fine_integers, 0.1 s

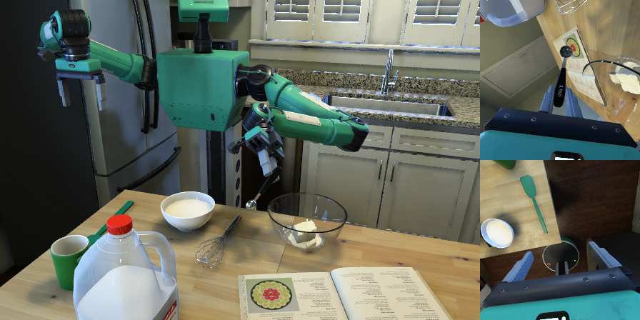R 645 -101 322, 0 0 -100, 0 -100 0, 110. L 660 442 197, 82 41 -40, -56 46 -68, 21. Camera 1497 641 591, -88 -29 -38, -32 95 1
64524,-10055,32158,31393,-9,-29,11000,65973,44199,19674,-12089,15867,-2483,2120

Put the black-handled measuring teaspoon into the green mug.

64512,-10057,32158,31408,-9,-13,11000,69300,40150,20036,-10946,16639,-2286,0
